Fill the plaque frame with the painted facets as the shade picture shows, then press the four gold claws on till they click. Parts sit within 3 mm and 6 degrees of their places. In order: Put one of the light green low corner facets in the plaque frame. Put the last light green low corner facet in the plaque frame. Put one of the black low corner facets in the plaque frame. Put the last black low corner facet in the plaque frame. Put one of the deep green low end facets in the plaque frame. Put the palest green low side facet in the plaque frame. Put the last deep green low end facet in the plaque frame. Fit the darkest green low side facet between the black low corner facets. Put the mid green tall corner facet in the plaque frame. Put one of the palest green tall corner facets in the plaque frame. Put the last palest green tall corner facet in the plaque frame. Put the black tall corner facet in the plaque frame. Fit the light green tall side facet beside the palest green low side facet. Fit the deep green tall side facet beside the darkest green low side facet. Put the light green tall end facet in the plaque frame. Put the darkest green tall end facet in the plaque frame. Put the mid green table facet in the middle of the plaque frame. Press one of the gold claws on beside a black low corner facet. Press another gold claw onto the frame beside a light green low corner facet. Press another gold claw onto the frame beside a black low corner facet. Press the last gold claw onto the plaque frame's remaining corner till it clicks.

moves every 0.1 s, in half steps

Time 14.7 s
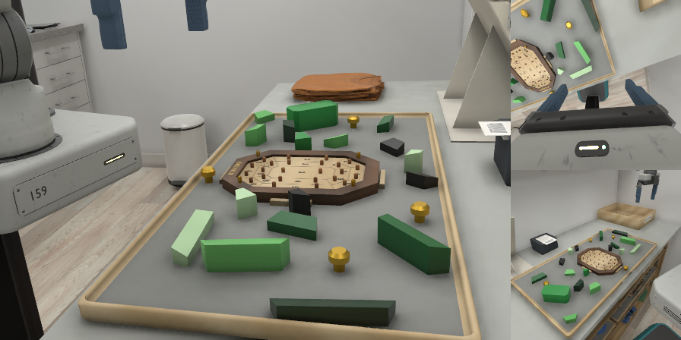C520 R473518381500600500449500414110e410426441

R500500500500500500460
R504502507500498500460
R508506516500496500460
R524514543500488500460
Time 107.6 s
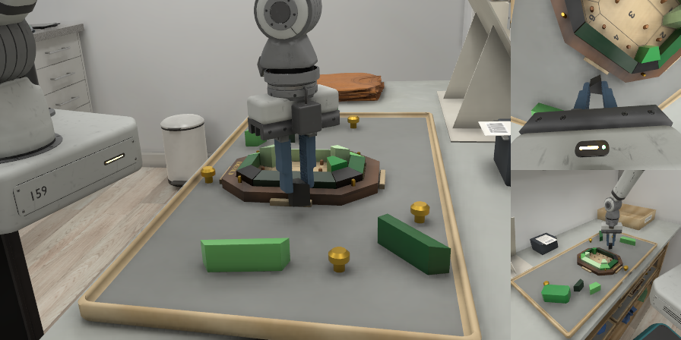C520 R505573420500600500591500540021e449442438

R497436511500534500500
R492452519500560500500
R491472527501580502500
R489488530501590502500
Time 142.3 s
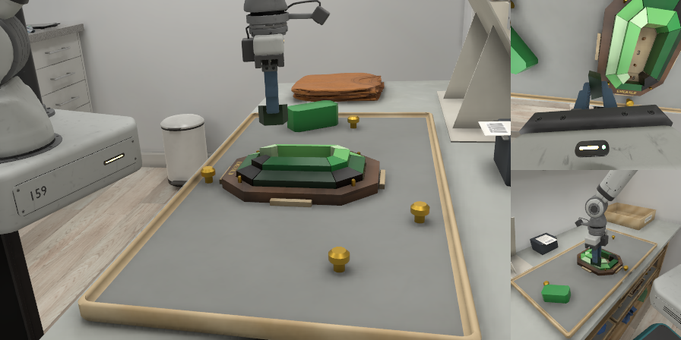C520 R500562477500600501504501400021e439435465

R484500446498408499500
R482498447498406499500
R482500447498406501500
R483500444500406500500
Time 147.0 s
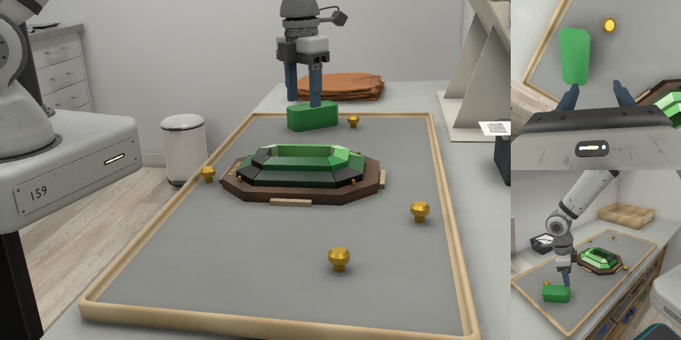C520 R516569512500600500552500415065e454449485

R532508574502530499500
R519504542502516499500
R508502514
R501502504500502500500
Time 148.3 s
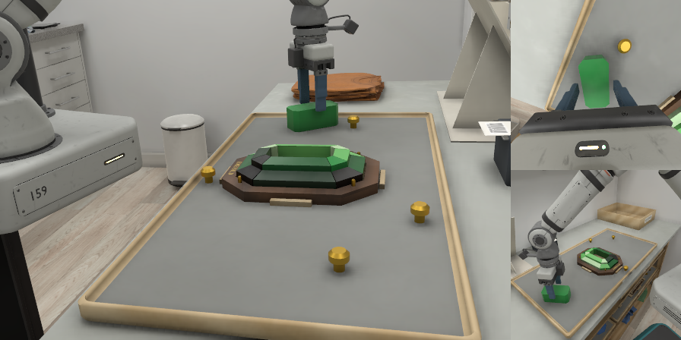C520 R522574525499600500535500406065e459456491

hold
R500500500
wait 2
R500500500500502500460
R500500500500502500460
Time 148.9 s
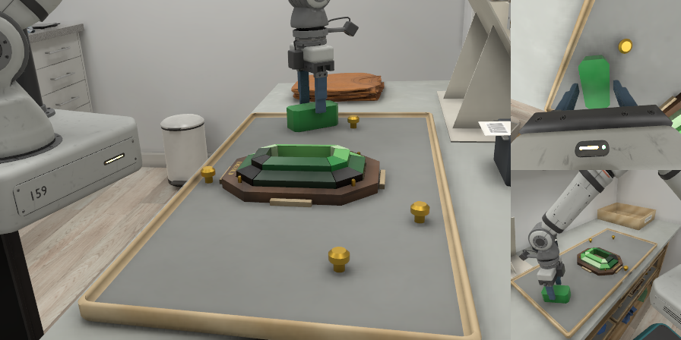C520 R522575526500600500534500406065e459457491

R500500500500500500460
R500500500500500500460
R500500500500500500460
R500500500500500500490
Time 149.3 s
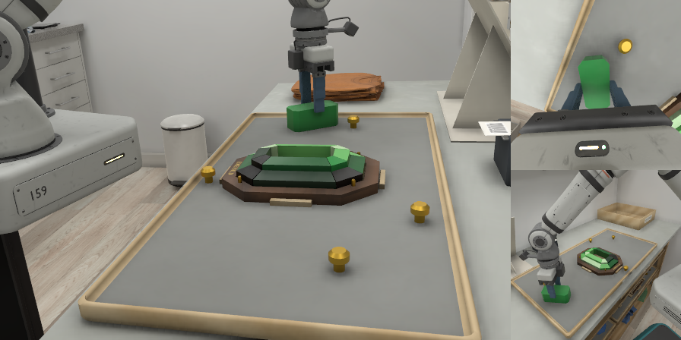C520 R522575526500600500534500406050e459457491

R500488500500500500490
R500468500500500500490
R498446492
R494428479499504498500
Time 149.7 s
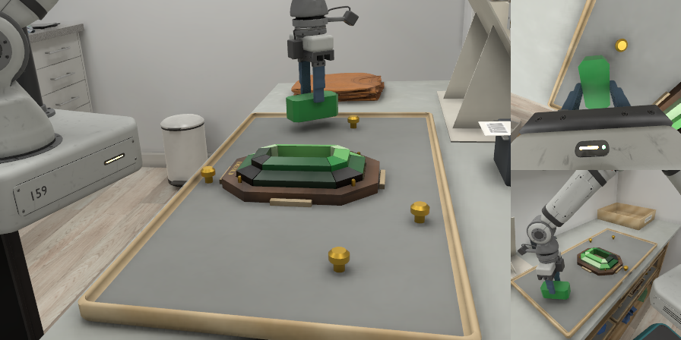C520 R522570525500600500534500406050e457454490

R491432449500512500500
R484448409500522500500
R478472376500530500500
R474486360500532500500
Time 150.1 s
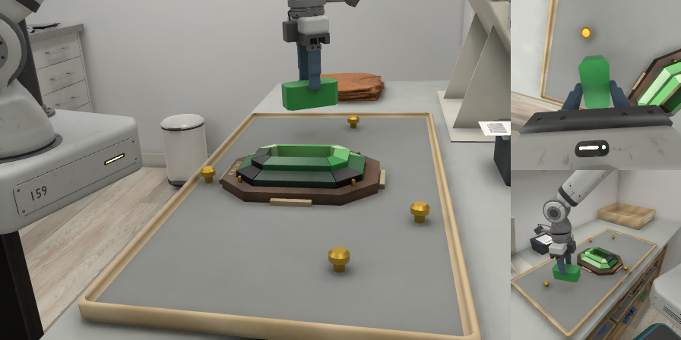C520 R519559506500600500519500402050e451445480

R473496356500534500500
R474500354498534501500
R474500354498534501500
R474498354498534501500
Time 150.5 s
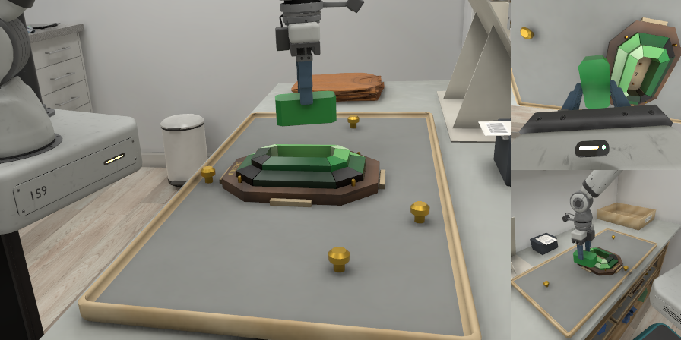C520 R514559477500600500495500400050e446439466

R474500362500532500500
R477504374500528500500
R482508401498522501500
R490510439498514501500
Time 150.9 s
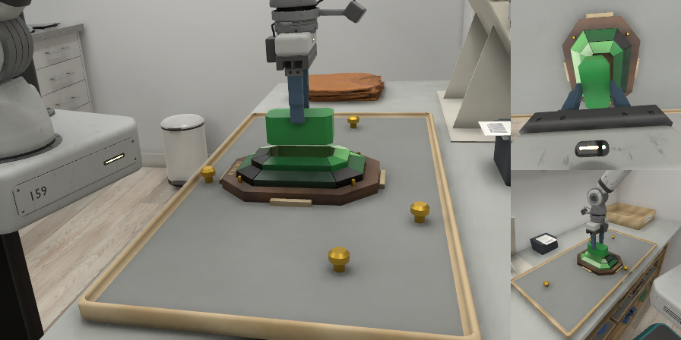C520 R510560455500600501479501402050e443436456

R495510472498508501500
R497508490
hold
hold
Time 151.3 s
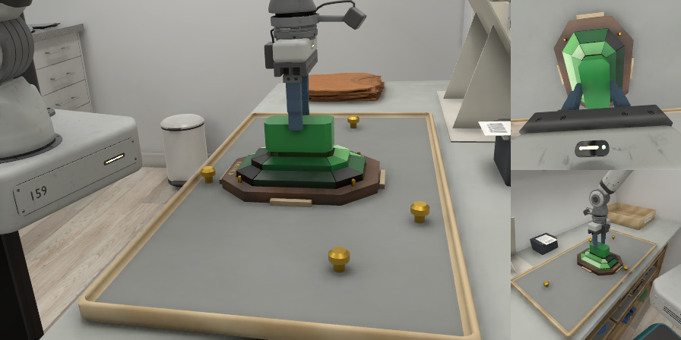C520 R510561452500600500475500403050e444437454

hold
R500504500
R500510500
R500514500
R500516500
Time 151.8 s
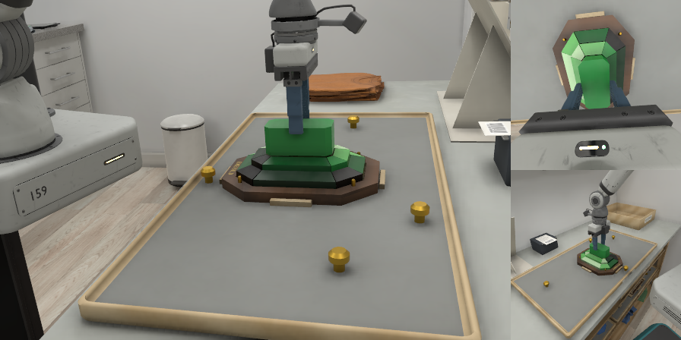C520 R510563452500600500475500403050e445437454

R500520500
R500524500
R500526500
R500524500
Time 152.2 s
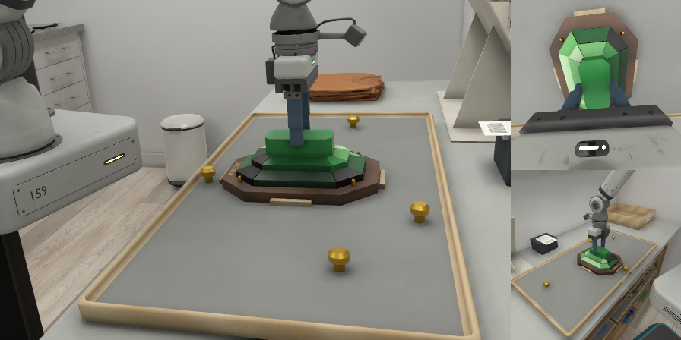C520 R510567452500600500475500403050e448439454

R500520500
R500516500
R500512500
R500508500
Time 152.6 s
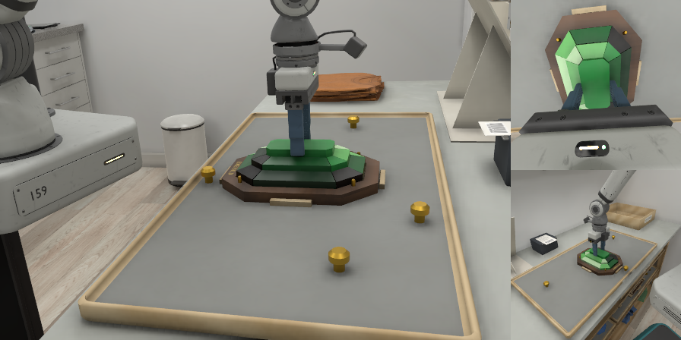C520 R510572452500600500475500403050e450441454

R500504500
hold
hold
R500502500500500500510
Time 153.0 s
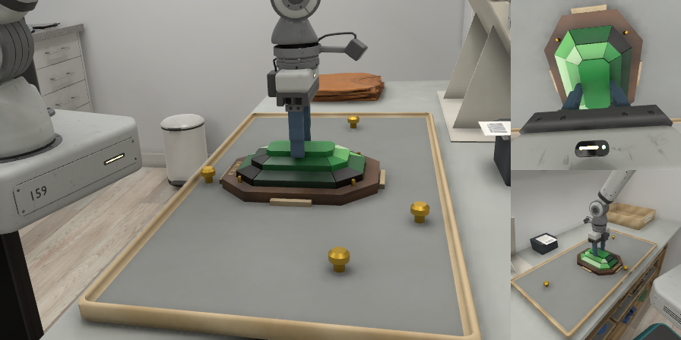C520 R510572452500600500475500403050e451441454

hold
hold
hold
hold
hold
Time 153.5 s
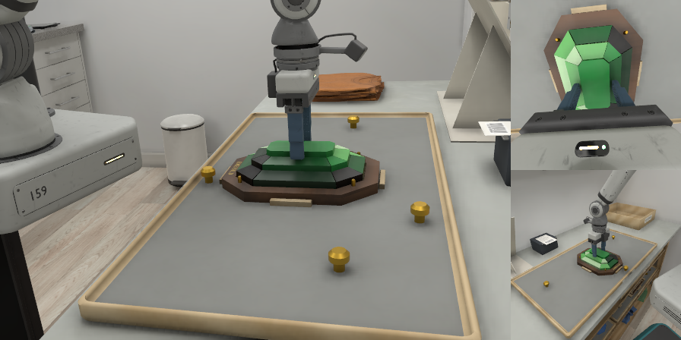C520 R510572452500600500475500403060e451441454

R500486500
R500474500
R508468490500504500500
R519474476500508500500
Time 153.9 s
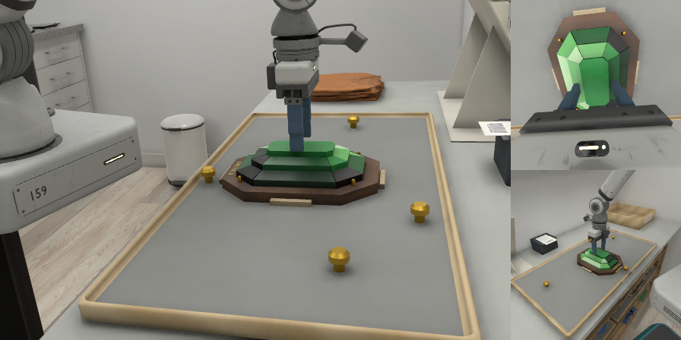C520 R510569452500600500475500403060e449440454

R542484446500518500500
R560492420500528500500
R576498402500534500500
R580502396500536500500
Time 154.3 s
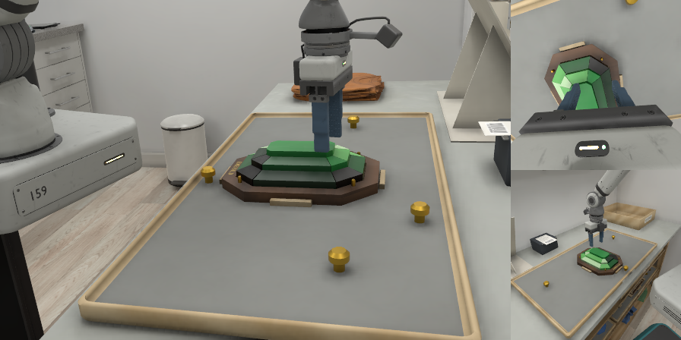C520 R519566440500600500461500408060e454444447

R582508394500536500500
R580518394499536498500
R576530402498532499500
R565538417498528499500
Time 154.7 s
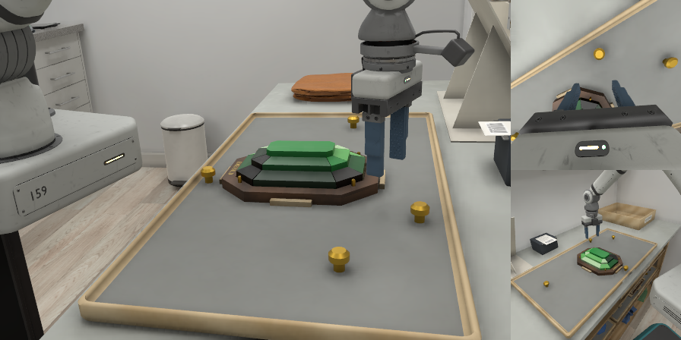C520 R538569417500600500438500422060e465456436

R545536443500520500500
R525526469499512498500
R510514489
R501504498
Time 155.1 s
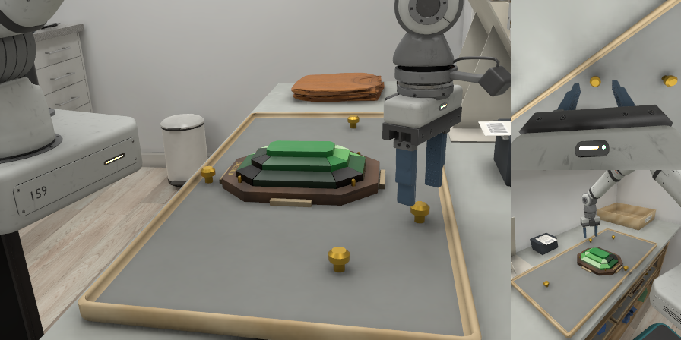C520 R544575409500600500430500428060e470464432

hold
hold
hold
R501514502500500500478
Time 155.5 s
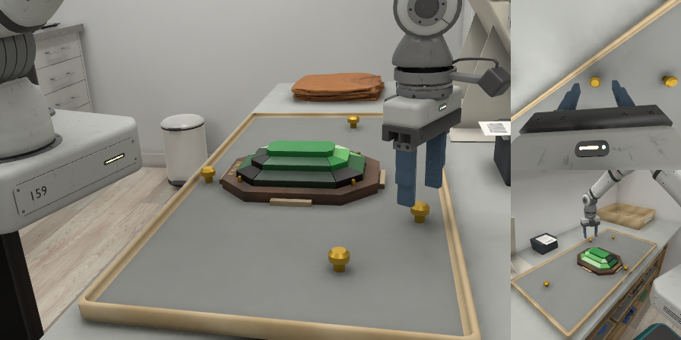C520 R544575409500600500430500428060e470464432

R502526501
R502532499
R502524499
R498514501
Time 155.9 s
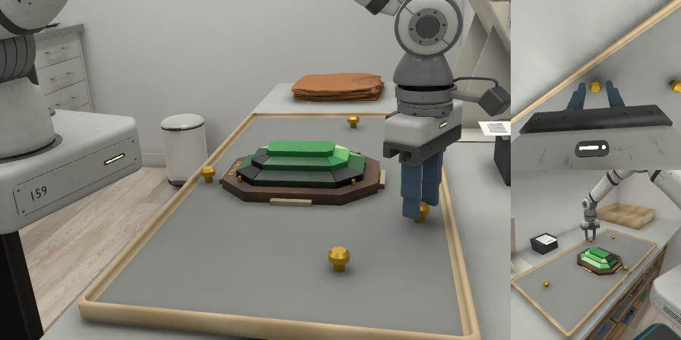C520 R544581409500600500430500428038e472467431

hold
hold
hold
R500500500500500500462
hold
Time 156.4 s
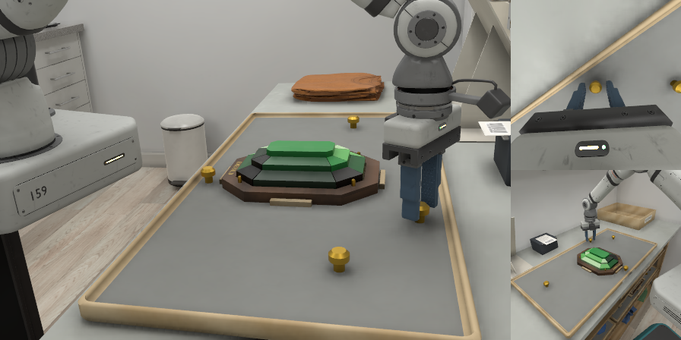C520 R544581409500600500430500428035e473467431

hold
hold
hold
hold
R500486500
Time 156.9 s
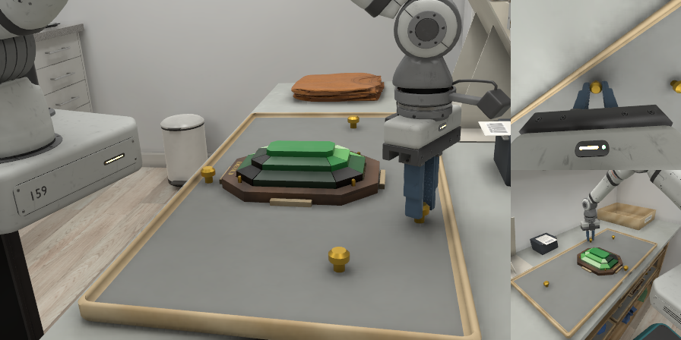C520 R544581409500600500430500428022e473467431

R500464500
R495438505500502500500
R488422516500506500500
R469424541501512502500
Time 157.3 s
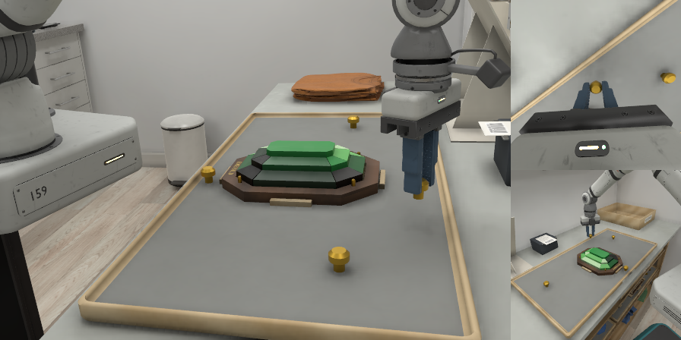C520 R543571410500600500429500429022e468461433

R448444571501522502500
R433476592501528502500
R432506594500530500500
R445530574500524500500
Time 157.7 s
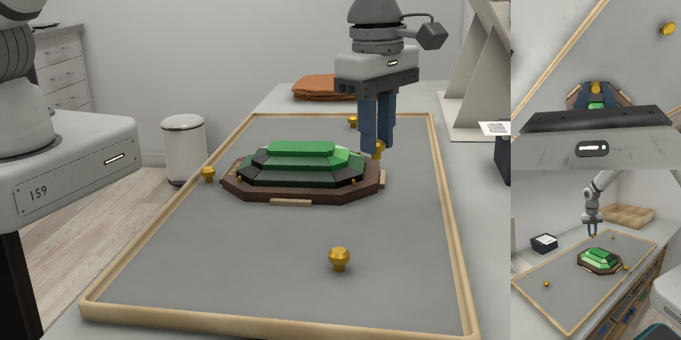C520 R532564426500600500418500443022e459449441

R465546548500514500500
R483542523502506501500
R494528508
R500510500500502500500
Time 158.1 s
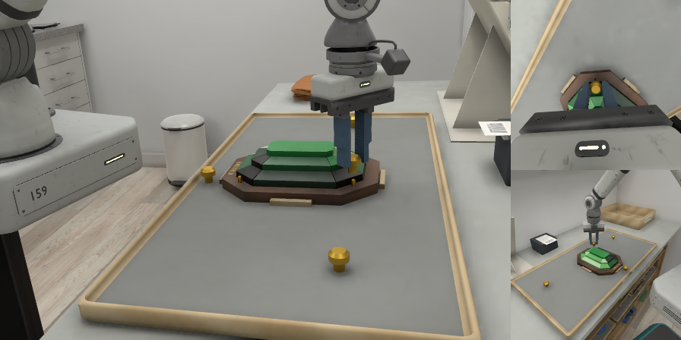C520 R527572432500600500414500448022e460450444

hold
hold
hold
R500506500
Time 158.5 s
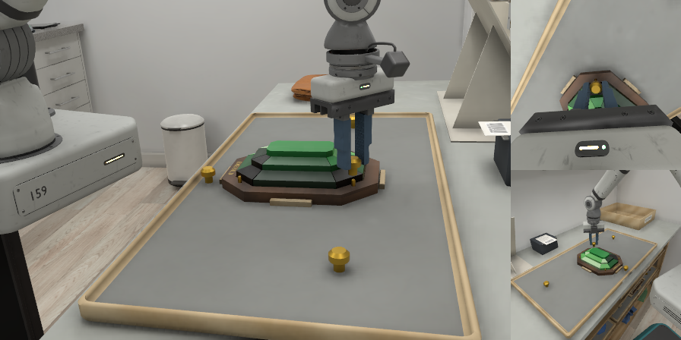C520 R527572432500600500414500449022e460450444

R502512499
R502516499
R499514498
R499512498
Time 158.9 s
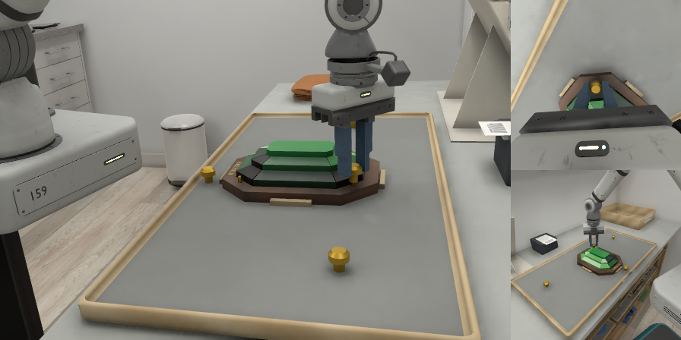C520 R527575432500600500414500449022e462451444

R500512500
R500510500
R500508500
hold
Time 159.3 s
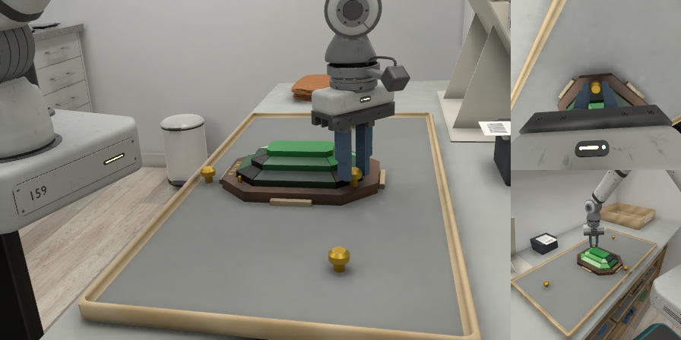C520 R527577432500600500414500449022e462452443

hold
R500510500
R500514500
R500516500
R500520500
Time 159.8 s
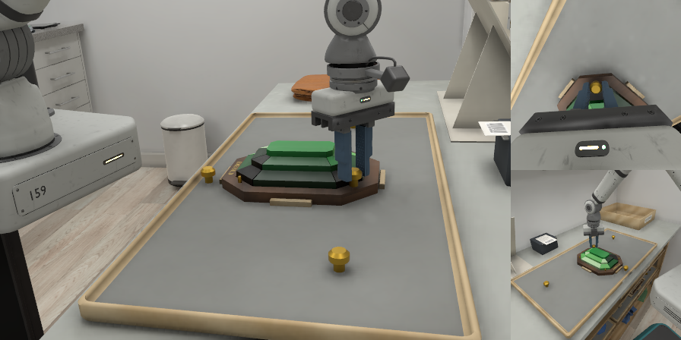C520 R527577432500600500414500449022e463452443

R500518500
R500516500
R500510500
R500502500
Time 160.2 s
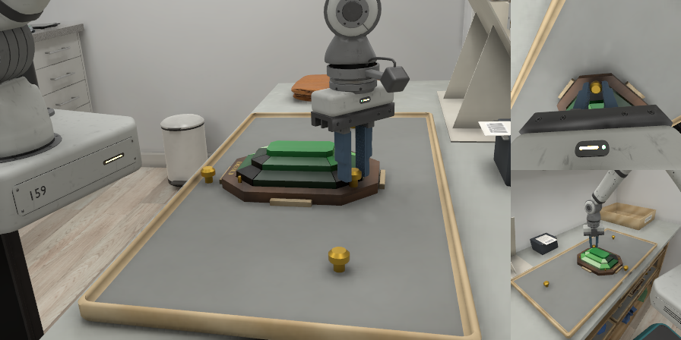C520 R527577432500600500414500449022e463452443

R500498500
R500496500
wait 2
R500496500500500500511
hold
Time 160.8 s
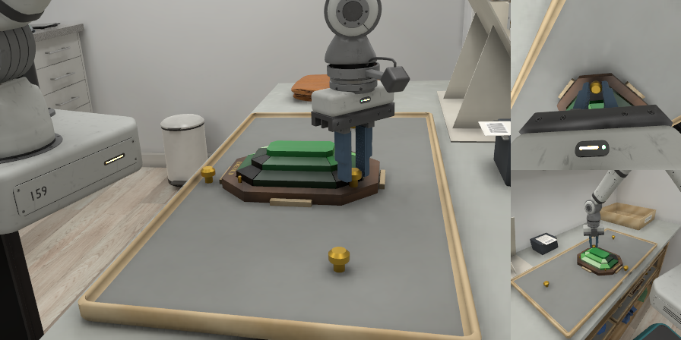C520 R527577432500600500414500449022e462452443

hold
hold
hold
hold
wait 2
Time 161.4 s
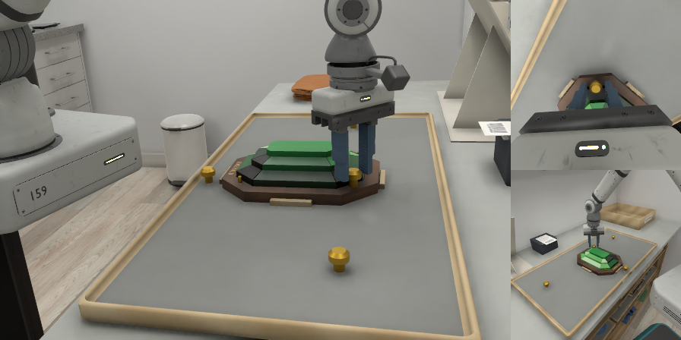C520 R527576432500600500414500449033e462452443

R500486500500500500504
R501472502
R502458514
R504456532
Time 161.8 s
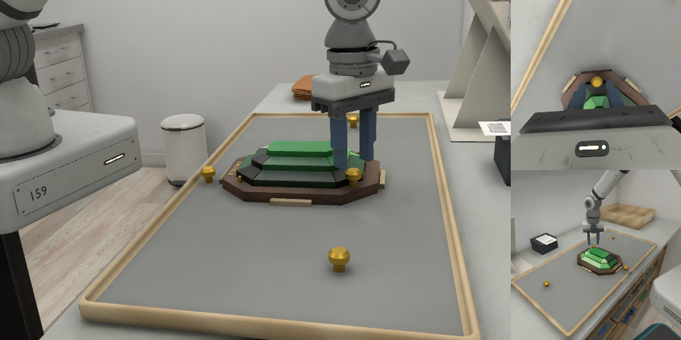C520 R527572433500600500414500449037e460450444

R512464571
R522474606
R526488632
R526496638
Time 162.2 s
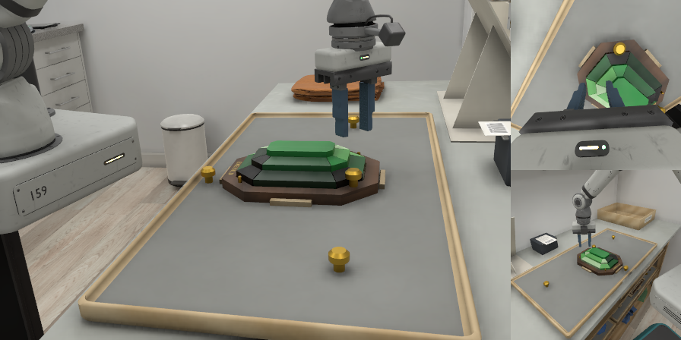C520 R531566455500600499414500449037e459448454

R526500640
R527500642
R527500642
R527502642
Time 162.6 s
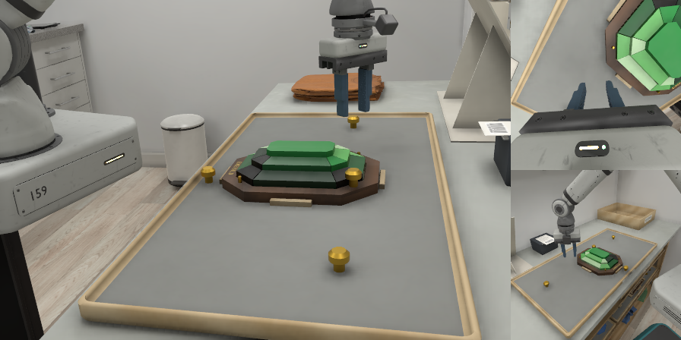C520 R536566483500600499414499449037e462451467

R529508641
R526518638
R523532628
R521538610
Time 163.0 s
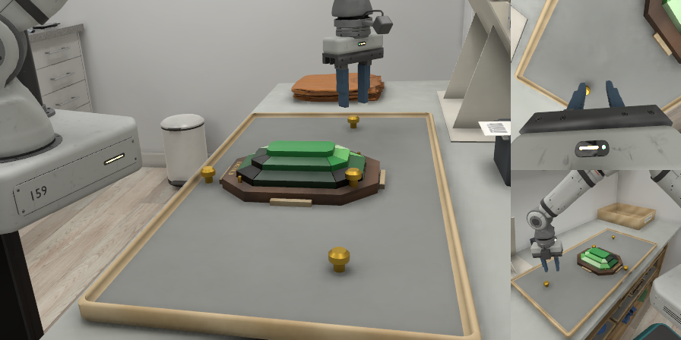C520 R540569507500600499414499449037e467460481

R515536575502500499500
R509526541
R504514515
hold
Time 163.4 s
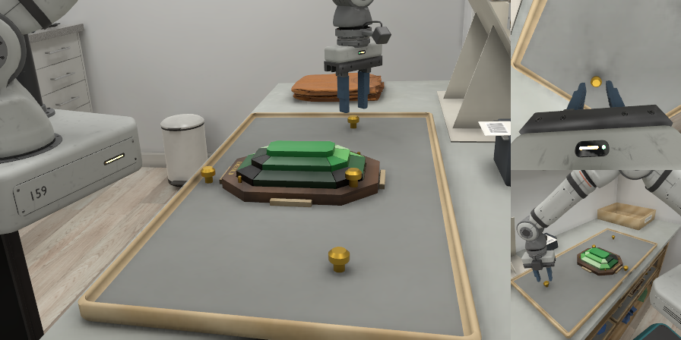C520 R542575518500600500414500449037e470466488

hold
hold
R498512501
R498526501
